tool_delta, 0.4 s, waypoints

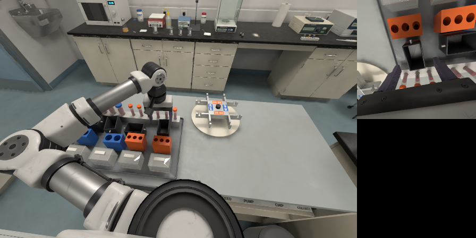R -80 475 401, 0 100 0, -100 0 2, 78. Base. Head 6 50. Camera 614, 0 77 64, 100 0 0

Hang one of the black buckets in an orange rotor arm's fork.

R498495563499500502500 B500500500
